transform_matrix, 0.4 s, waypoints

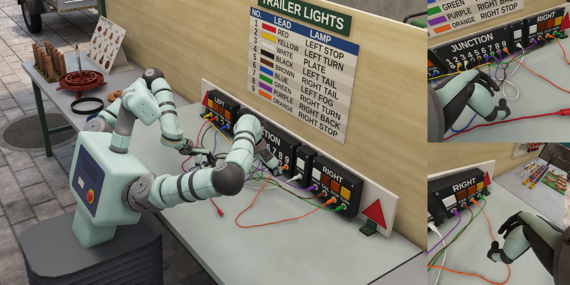R 550 -308 992, 33 31 -89, 17 -95 -26, 11, tips 14 23 90, 14 56 91, 5 36 62. L 444 -70 898, 7 -49 -87, -99 -15 1, 11, tips 14 -23 90, 15 -56 91, 6 -36 62. Base. Camera -384 -1384 1918, 47 73 -50, 84 -54 0
right matrix: 0.929 0.172 0.326 0.550 0.068 -0.949 0.307 -0.308 0.363 -0.263 -0.894 0.992; gripper: 0.011; thumb: 0.014 0.023 0.090; index: 0.014 0.056 0.091; middle: 0.005 0.036 0.062
left matrix: 0.139 -0.988 0.069 0.444 -0.860 -0.155 -0.487 -0.070 0.492 0.009 -0.871 0.898; gripper: 0.011; thumb: 0.014 -0.023 0.090; index: 0.015 -0.056 0.091; middle: 0.006 -0.036 0.062
base: 0.000 0.000 0.000

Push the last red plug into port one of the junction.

right matrix: 0.929 0.172 0.326 0.550 0.068 -0.949 0.307 -0.308 0.362 -0.263 -0.894 0.992; thumb: 0.014 0.022 0.090; middle: 0.005 0.037 0.062
left matrix: -0.121 -0.990 -0.067 0.411 -0.866 0.138 -0.481 -0.178 0.485 0.000 -0.874 0.868; thumb: 0.014 -0.022 0.090; middle: 0.006 -0.037 0.062
